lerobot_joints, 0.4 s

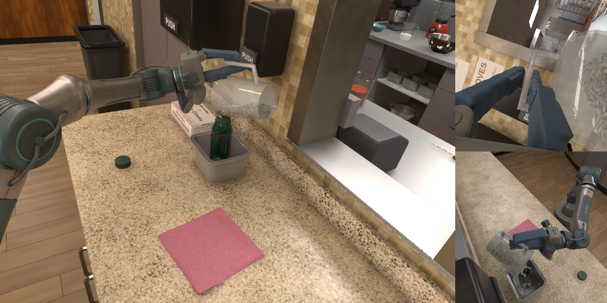R joints -39 33 71 -115 64 24, 748 316 382, 91 -32 26, 24 -9 -97, 13. Torso joints 19. Camera 304 -372 668, 44 69 -57, 87 -48 9
{"j1.pos": -38.8, "j2.pos": 32.9, "j3.pos": 71.4, "j4.pos": -114.8, "j5.pos": 64.4, "j6.pos": 24.2, "grip.pos": 14, "t1.pos": 19.4}

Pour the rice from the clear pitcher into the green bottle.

{"j1.pos": -38.8, "j2.pos": 33.5, "j3.pos": 70.6, "j4.pos": -115.1, "j5.pos": 64.8, "j6.pos": 24.9, "grip.pos": 0, "t1.pos": 19.4}
